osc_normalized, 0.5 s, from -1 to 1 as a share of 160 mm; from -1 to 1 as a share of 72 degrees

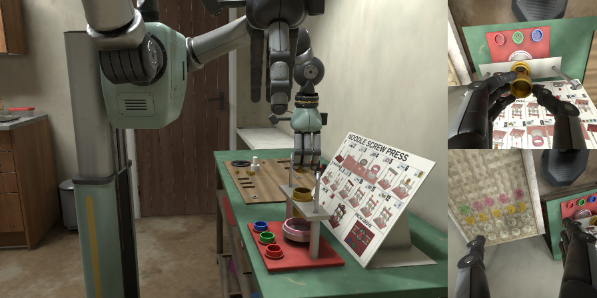R 376 -547 439, 0 0 -100, 0 100 0, 126, tips 0 -75 145, 23 74 147, 0 74 147, -23 74 147. L 487 -132 237, -1 1 -100, -3 100 1, 34, tips 0 25 145, 23 -18 145, 0 -27 147, -23 -18 146. Base. Camera 341 -999 469, -7 97 -22, 100 7 -1

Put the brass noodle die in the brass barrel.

[0.001, 0.005, 0.002, 0.000, 0.000, 0.000, -1.00, 0.000, 0.000, 0.000, 0.000, 0.000, 0.000, 0.000, 0.000, 0.000, 0.000, 0.000, 0.000, -0.001, -0.035, -0.187, 0.000, 0.000, 0.000, 0.69, 0.000, 0.008, 0.003, 0.000, -0.006, 0.000, 0.000, 0.000, 0.000, 0.000, 0.000, 0.000, 0.000, 0.000, 0.000]
